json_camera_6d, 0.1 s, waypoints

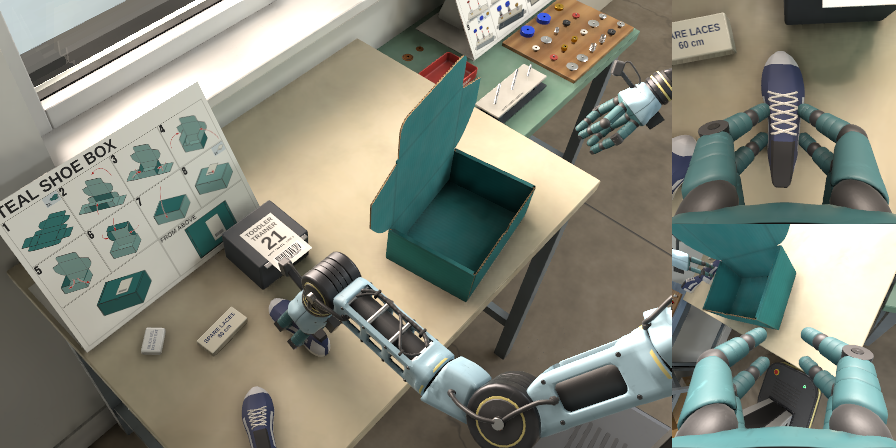R 488 -167 1320, -73 55 42, 22 -38 90, 35, tips 19 -25 131, 19 25 131, -19 25 131, -19 -25 131. L -54 173 1195, -22 41 89, 74 -53 42, 26, tips 19 21 130, 19 -21 131, -19 -25 131, -19 23 131. Base. Camera 1866, 1 -61 -79
{"right": {"position": [0.488, -0.167, 1.320], "rotation": [-0.651, -0.743, -0.154, 0.224, -0.382, 0.897], "gripper": 0.035, "thumb": [0.019, -0.025, 0.131], "index": [0.019, 0.025, 0.131], "middle": [-0.019, 0.025, 0.131], "ring": [-0.019, -0.025, 0.131]}, "left": {"position": [-0.054, 0.173, 1.195], "rotation": [-0.637, -0.748, 0.185, 0.739, -0.525, 0.422], "gripper": 0.026, "thumb": [0.019, 0.021, 0.130], "index": [0.019, -0.021, 0.131], "middle": [-0.019, -0.025, 0.131], "ring": [-0.019, 0.023, 0.131]}, "base": [0.000, 0.000, 0.000]}

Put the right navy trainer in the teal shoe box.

{"right": {"position": [0.489, -0.167, 1.320], "rotation": [-0.653, -0.741, -0.157, 0.225, -0.388, 0.894], "gripper": 0.035, "thumb": [0.019, -0.025, 0.131], "index": [0.019, 0.026, 0.131], "middle": [-0.019, 0.025, 0.131], "ring": [-0.019, -0.025, 0.131]}, "left": {"position": [-0.050, 0.163, 1.179], "rotation": [-0.637, -0.748, 0.184, 0.740, -0.528, 0.417], "gripper": 0.012, "thumb": [0.019, 0.006, 0.125], "index": [0.019, 0.001, 0.121], "middle": [-0.019, 0.000, 0.121], "ring": [-0.019, -0.002, 0.120]}, "base": [0.000, 0.000, -0.001]}
